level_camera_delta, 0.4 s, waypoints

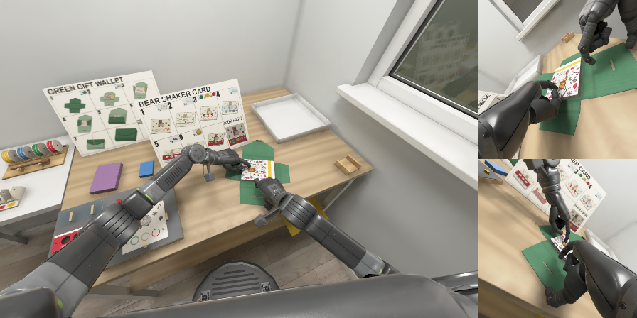R 87 609 313, -9 97 23, -38 -25 89, 44, tips 16 5 118, 15 86 118, 6 44 74, -10 40 66, -21 39 59. L -15 625 444, 23 97 10, -89 25 -39, 0, tips 32 -78 95, 29 -110 121, 5 -40 64, -10 -37 58, -22 -37 54. Base. Head -7 50. Camera 1429, 0 78 63, 100 0 0

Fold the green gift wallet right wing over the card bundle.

R501470510499500500485t498506499i500500500m500499499r500500499l500500500 L497510498498500504500t500500500i498512504m500500500r500500500l500500500 B500500500
